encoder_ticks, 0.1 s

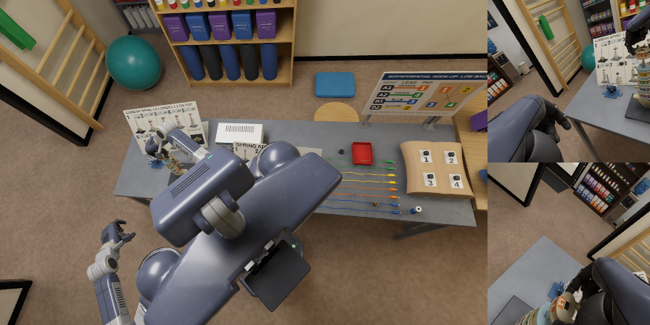R joints -30 52 25 56 3 -73 -34, 630 42 295, 0 4 -100, 73 68 2, 22, tips 15 20 124, 15 70 125, 6 45 63, -10 43 56, -22 42 51. L joints 105 73 -101 116 73 -39 15, 423 332 343, 17 -26 -95, -98 0 -17, 30, tips 15 -16 124, 15 -78 125, 7 -43 74, -10 -40 66, -21 -39 59. Torso joints 748. Base. Camera -108 -11 1305, 37 -18 -91, -68 -72 -14
1711,2638,2332,2684,2081,1219,1657,22,15,20,124,15,70,125,6,45,63,-10,43,56,-22,42,51,3244,2875,895,3365,2882,1608,2215,30,15,-16,124,15,-78,125,7,-43,74,-10,-40,66,-21,-39,59,748,0,0,2048

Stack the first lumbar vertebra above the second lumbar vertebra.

1710,2638,2330,2681,2078,1223,1658,8,16,38,120,18,53,121,6,45,63,-10,44,56,-22,42,51,3244,2875,895,3365,2882,1608,2215,30,16,-15,124,15,-78,125,7,-43,74,-10,-40,66,-21,-39,59,748,0,0,2048
